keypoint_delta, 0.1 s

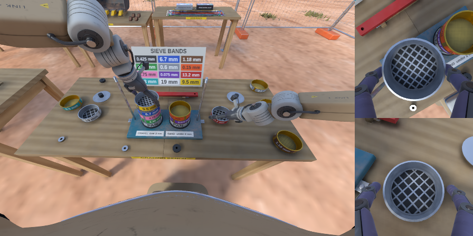R 245 508 403, -21 77 60, 95 0 33, 119, tips 0 -68 146, 0 68 147. L -137 372 379, 14 96 24, 86 0 -51, 100, tips 0 59 146, 0 -58 147. Base. Camera 544, 0 80 59, 100 0 0

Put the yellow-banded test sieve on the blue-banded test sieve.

R500506499496500499504500502i500500500 L500505499487499508512500493t500480500i500529500 B500500500
